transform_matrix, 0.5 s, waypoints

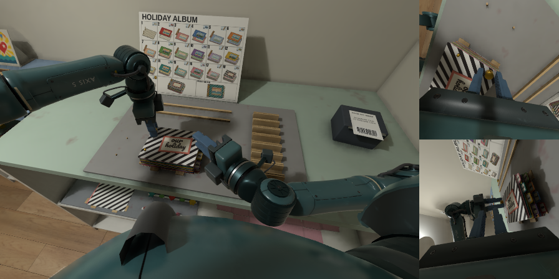R 390 -68 140, 90 41 -13, -7 -16 -98, 18. L 532 50 69, 0 0 -100, 100 -7 0, 27. Base. Head -14 49. Camera 105 -19 471, 64 -16 -75, -25 -97 0
right matrix: 0.427 -0.072 0.902 0.390 -0.897 -0.160 0.412 -0.068 0.114 -0.985 -0.133 0.140; gripper: 0.018
left matrix: 0.068 0.998 0.004 0.532 0.998 -0.068 0.003 0.050 0.003 0.004 -1.000 0.069; gripper: 0.027
base: 0.000 0.000 0.000
head: -0.248 0.849

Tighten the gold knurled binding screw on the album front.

right matrix: 0.427 -0.071 0.902 0.390 -0.897 -0.159 0.412 -0.068 0.114 -0.985 -0.132 0.140
left matrix: -0.042 0.999 0.004 0.532 0.999 0.042 0.004 0.050 0.003 0.005 -1.000 0.068; gripper: 0.000
head: -0.246 0.847
